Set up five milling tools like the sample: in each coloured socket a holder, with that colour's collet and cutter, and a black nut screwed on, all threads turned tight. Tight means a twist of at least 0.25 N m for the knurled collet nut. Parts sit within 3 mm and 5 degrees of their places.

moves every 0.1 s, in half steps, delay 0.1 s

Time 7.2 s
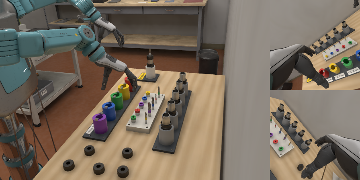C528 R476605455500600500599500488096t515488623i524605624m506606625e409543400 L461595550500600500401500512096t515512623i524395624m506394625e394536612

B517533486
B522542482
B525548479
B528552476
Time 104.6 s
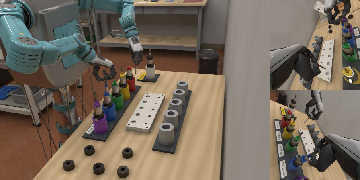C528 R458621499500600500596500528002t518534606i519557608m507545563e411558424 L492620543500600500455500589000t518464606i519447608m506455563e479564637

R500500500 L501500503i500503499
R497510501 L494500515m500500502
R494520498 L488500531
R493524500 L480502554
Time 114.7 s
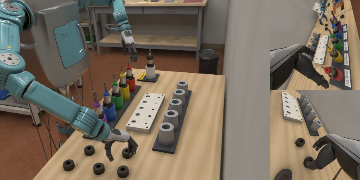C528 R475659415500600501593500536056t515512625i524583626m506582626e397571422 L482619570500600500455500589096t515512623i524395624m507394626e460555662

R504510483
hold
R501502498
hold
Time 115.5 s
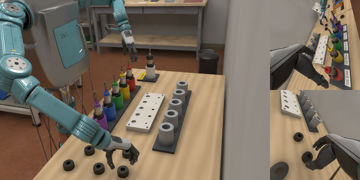C528 R475662413500600500593500536056t515512625i524583626m506582626e399574423 L483619571500600500455500589096t515512623i524395624m507394626e460555662

R497538501 L544492535
R500538500t500503500i500498500m500497500 L559490548
R500528500t500508500i500492500m500491500 L571486559
R500516500t500512500i500489500m500488500 L578484564
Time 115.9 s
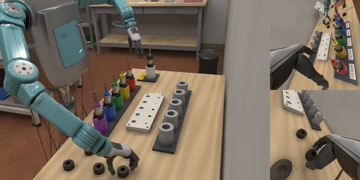C528 R475669413500600500593500537046t515516625i524578626m506576626e402580428 L496616582500600500455500589096t515512623i524395624m507394626e455551666

R500506500t500511500i500488500m500487500 L576486563
Rt500510500m500498500 L568488557
Rt500506498i500498499m500497498 L552490544
Rt501518495i499494498m500491496 L537492531
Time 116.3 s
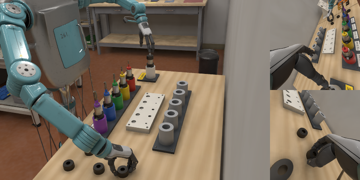C528 R475669413500600500593500537036t515521625i524571626m506573626e402580428 L509614593500600500455500589096t515512623i524395624m507394626e454550667

R500502500t503528490i498488496m500485494 L522496518
R500498500m500485494 L512500511
R502484501t502526492i499486497m499483495
R503468507t501520495i499489498m500486496 L502500501
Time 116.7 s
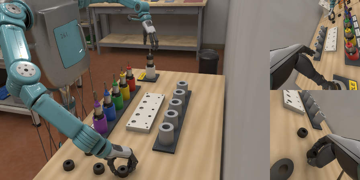C528 R475667413500600500593500537034t516523624i524571625m506572625e402579427 L512613595500600500455500589096t515512623i524395624m507394626e454550667

R503454531t500520495e478450465
R502448560t501522494e477436462
R501454586t501526492i499488497m499485495
R504462600500498500500t502529491i499487497m499484495
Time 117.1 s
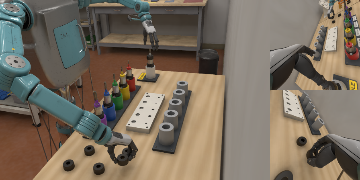C528 R476659424500600499593500536034t516522624i524570625m507571625e398567421 L512613595500600500455500589096t515512623i524395624m507394626e454550667

R504468596t502530490i498486496m499483494
R504470586
R501474576e541444504
R499478568503498502500e524468504
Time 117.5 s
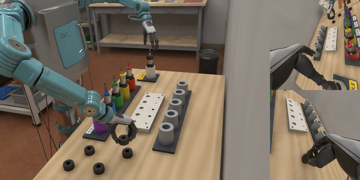C528 R476652444501600499593500538033t516523624i524570625m506571626e404555420 L512613595500600500455500589096t515512623i524395624m507394626e454550667

R499480560
R500482556
R500478566500500500500
R502472584500498500500
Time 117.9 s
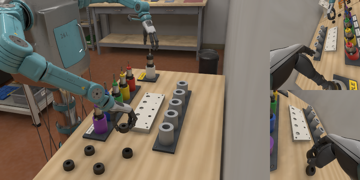C528 R476647458500600500592500539033t516523624i524570625m506571626e403557420 L512613595500600500455500589096t515512623i524395624m507394626e454549667

R505466598
R506464604
R506464604501498498500
R503464604e542514524
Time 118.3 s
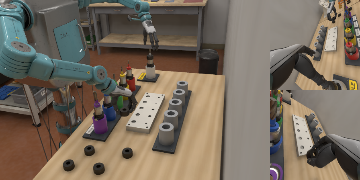C528 R477641477500600500592500540033t516523624i524570625m506571626e407561422 L512613595500600500455500589096t515512623i524395624m507394626e454549667

R503464604500498500500t501529491e553508529
R505464606500498500500e558508536
R505466606
R503464604500498500500
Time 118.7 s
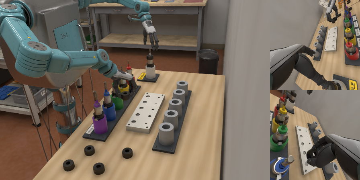C528 R478633502500600500591500540033t516522624i524570625m506571626e419564430 L512613595500600500455500589096t515512623i524395624m507394626e454550667

R503464604
R503464604500498500500e564502562
R505466606t501528491i499487497m500484494e564498569
R506466604500498500500e561496574
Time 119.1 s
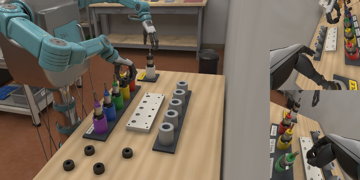C528 R479626522500600500591500541033t516522624i524570625m506571626e432565443 L512613595500600500455500589096t515512623i524395624m507394626e454550667

R503464604e556496580
R503464604500498500500e551494584
R505468606501498498500e546492591
R505474606501498498500
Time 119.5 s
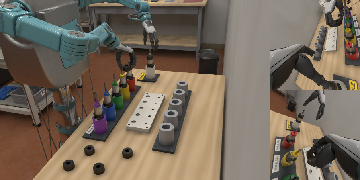C528 R479618547500600500590500543033t515522624i524570625m507571626e443563461 L512613595500600500455500589096t515512623i524395624m507394626e454550667

R503486604500498500500
R504500600500498500500e513536594
R503508587501498498500e496556583
R502510564501498498500t501527492i498488497e493546563
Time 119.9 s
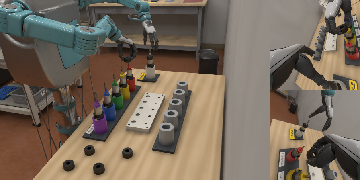C528 R480618567500600500590500544033t515522624i524570625m507571626e446569481 L512613595500600500455500589096t515512623i524395624m507394626e454550667

R501508540
R501506523
R502502511
hold
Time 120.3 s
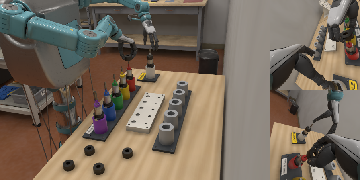C528 R480619571500600500590500544033t515522624i524570625m507571626e446572487 L512613595500600500455500589096t515512623i524395624m507394626e454550667

hold
hold
R498512503
R497522505
R498528503e488526506
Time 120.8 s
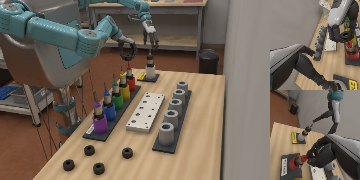C528 R480622572500600500590500544033t515522624i524570625m507571626e445573488 L512613595500600500455500589096t515512623i524395624m507394626e454550667

R500530500e482536505
R500532500e483532503
R500534500e488524504
R500538500t503527492e485530504
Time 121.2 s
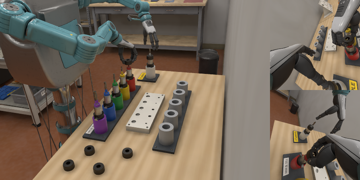C528 R480628572500600500590500544033t515522624i524570625m507571626e442580489 L512613595500600500455500589096t515512623i524395624m507394626e454549667

R500538500e479536505
R500528500e485528504
R500516500
hold
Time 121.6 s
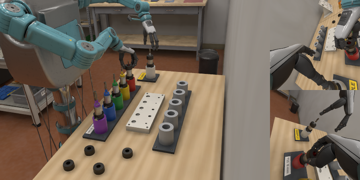C528 R480634572500600500590500544033t516522624i524570625m507571625e439585489 L512613595500600500455500589096t515512623i524395624m507394626e454550667

R499502502
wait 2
Rt501514497i499494499m499492498
Rt500499500i500499500m500499500
Ri500501500m500501500
Rt500499500i500502500m501502500
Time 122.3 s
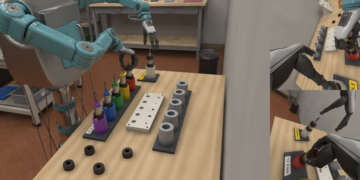C528 R480635572501600500590499544037t516520624i524570626m506572626e439585489 L512613595500600500455500589096t515512623i524395624m507394626e454550667

Rt500499500i500503500m500502500
Rt500498500i500503500m500502500
Rt500493500i500507500m500508500
Rt500494500m500506500
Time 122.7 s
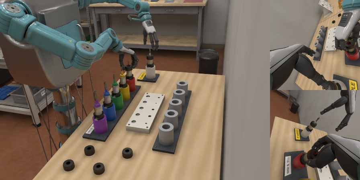C528 R480635572500600500590500544046t515516624i524576626m507578626e439585489 L512613595500600500455500589096t515512623i524395624m507394626e454550667

Rt500496500
Rt500499500
Rm500499500
R500498500t500501500
R501488498t500498500i500504500m500502500 L497502498500502500500t500495502i500505501m500505500
R499472497 L492504494t500489502i500511501m500511500
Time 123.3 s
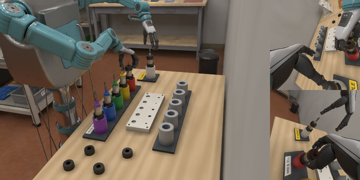C528 R480635572500600500590500544050t515514624i524579626m507579626e439585489 L512613595500600500455500589096t515512623i524395624m507394626e454550667

R499454484500498500500 L485506490t500489501i500512501m500511500
R500438461500496500500 L479510485t500488500i500511500m500511500
R500432434499494502500 L473514479500502500500i500510500m500511500
R499436417499492502500 L465518473i500510500m500512500
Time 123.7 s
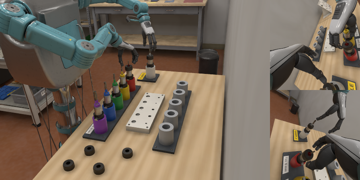C528 R480624566501600500589499546055t515512624i524582625m507582626e441581481 L508615592500600500456500590074t515498627i523409626m506407626e454550667

R499456407500492500500e493474405 L460520470500502500500t500497499i500509500m500510500
R499486400500492500500e478482402 L455522466500504500500t500492500i500504500m500505500
R499512397499490502500 L454522465t500498500i500500499
R498530394499490502500 L452524464500502500500t500488499i500504499m500506498
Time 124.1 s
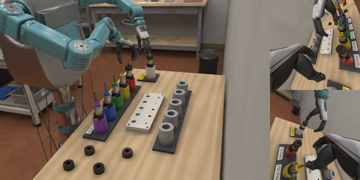C528 R480618544501600500585499553056t515512624i524582625m507582626e437577461 L498620585500600500458500591057t515491625i523418626m506418626e455551666

R498540394499490502500 L452524464500502500500t500500499i500501500m500502500
R498544394500490500500 L452524464500504500500t500497500
R498544394500490500500 L452524467500504500500m500498501
R498544394500490500500e443486431 L456526469
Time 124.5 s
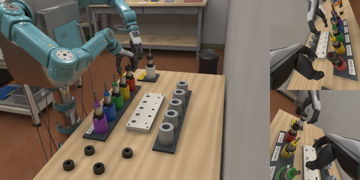C528 R479626521501600500581500559056t515512624i524582625m507582626e425578442 L488625577500600500460500592053t515488624i523419625m506420626e457555664

R500542395499490502500 L462526471500502500500t500499500
R500542395499492502500 L468526476e515516486
R498542394500492500500 L475526483500502500500
R498544394500490500500 L485524490500502500500
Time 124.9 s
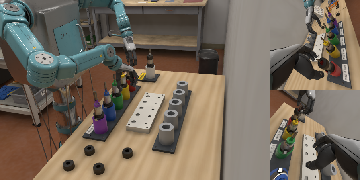C528 R479634501500600500577500563056t515512624i524582625m507582626e413574430 L482630572500600500461500592052t515487625i523419625m506420626e459559662

R498544394500490500500 L492520494
R500542395500490500500 L497514498
R498542394500490500500 L498510499
R498542394500490500500 L500508500
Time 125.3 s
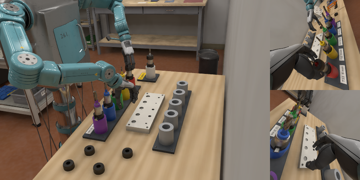C528 R479643479500600500572500569056t515512624i524582625m507582626e405571425 L480634571500600501462500592052t515487625i523419625m506420626e460561661

R498542394500490500500
R500542395500490500500 L500502500
R499542397499490502500
R498540401498490499500
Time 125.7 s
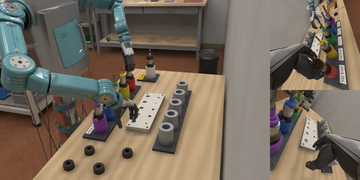C528 R479652456500600501568500574056t515512624i524582625m507582626e402575425 L480635571500600500462500592052t515487625i523419625m506420626e460561660

R498534416498490499500
R498528436
R501518457497496501500
R501510474
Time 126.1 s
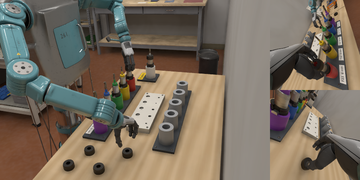C528 R479659439500600500563500578056t515512624i524582625m507582626e404579428 L480635571500600500462500592052t515487625i523419625m506420626e460561660

R500504486500498500500
hold
hold
hold
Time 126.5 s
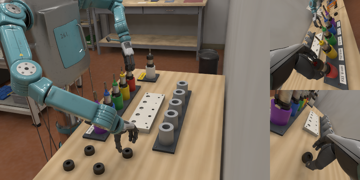C528 R479660437500600501562499578056t515512624i524582625m507582626e405579429 L480635571500600500462500592052t515487625i523419625m506420626e460561660

R498516499 L500500500500496500500t500498500i500501500m500501500
R499532497 L500500500500488500500t500494499i500503499m500503499
R498540499 L500502500500460500500t500499500i500501500m500501500
R500538500t500503500i500497500m500497500 L499502502500432500500t500494500i500503500m500504500
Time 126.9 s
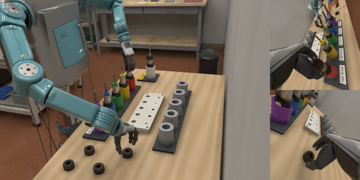C528 R479664437500600501562500578056t515512624i524582625m507582626e407582432 L480635571500600501455499589047t515484624i523421625m506422625e460563660

R500528500t500509500i500492500m500491500 L500498500498418499500t500501500i500500501m500500501
R500516500t500512500i500488500m500487500 L501498498498414499500e514550466
Rt500511500i500488500m500487500 L501498498500412500500m500499500
R500502500i500495500m500498499 L500500500500418500500t500498500i500504499m500504499
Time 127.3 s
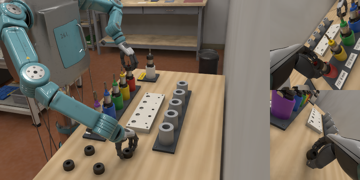C528 R479669437500600501562500578038t515520625i524573626m507573626e409585435 L480635571500600500413500549047t515484624i523422626m506422626e462573654

Rt500508498i499498499m500496497 L498500499501438498500t500491500i500509499m500510499
Rt501519495i498494498m499491496 L498500499501460498500t500488501i500512500m500512500
R500502500t502520494i498492497m499489496 L500500500502480501500t500497500i500501500m500501500
R502498501 L500502500502498501500t502487497i499503499m500504498
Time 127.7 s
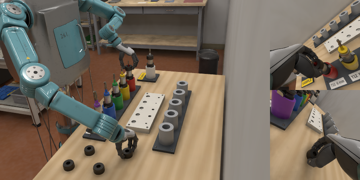C528 R478669437500600500562500578035t515522624i524572625m506572625e409585435 L480634571500600499401500511036t514480625i524429626m507429626e463581647

R501484503t501520495i499489498m500486496e493484485 L499504502502530501500t503475492i499508497m499510495
R499468504 L500502500500562500500t504471491i499513497m499514495
R497452522 L500500500500590500500
R494442544500500500500t501523494i499489498 L500502500500604500500t502471491i498516497m500516495
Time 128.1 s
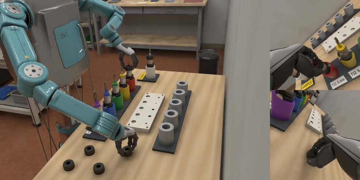C528 R478663439500600500562500578034t516522624i524571625m506571625e405581430 L480635571500600501412499547033t516477624i524429625m505429625e461572655

R491444559t501526492i499488497m500486495 L500502500500602500500t502471490i498515496
R489452565t501529491i498487497m500485495 L500502500499592502500e504442519
R489460565t501530490i498486496m500484494 L500502500499584502500
R492462560 L500502500499578502500
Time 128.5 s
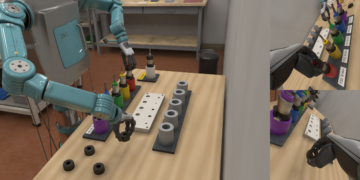C528 R476653452500600500563500578034t515522624i524570625m507571625e400574424 L480635571500600501462499592033t516477624i524430625m505429625e461560660

R492466558t502530490 L500502500499572502500
R491466555e500476490 L500502500500570500500
R490464556 L500502500500572500500
R491462559 L500502500500576500500
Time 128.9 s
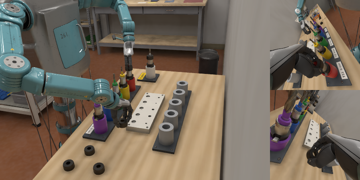C528 R474646464500600500563500578034t515522624i524570625m507571625e399569422 L480635571500600501513499599033t516477624i524429625m505429625e466557657

R490460564 L500502500500582500500
R489454575 L500502500502596501500t500470490
R488448584 L498502499502608501500e553510427
R486446590 L498500499501614503500
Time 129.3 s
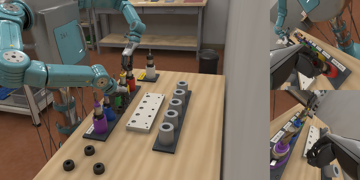C528 R472638477500600500562500578034t515522624i524570625m507571625e401567422 L480635571501600500565499576033t516477624i524429625m505429625e475560646

R484446589 L498500499502614501500
R484444589 L498500499502614501500e542506408
R486444590 L498500499500616500500
R486444590 L498502499500616500500e531496410
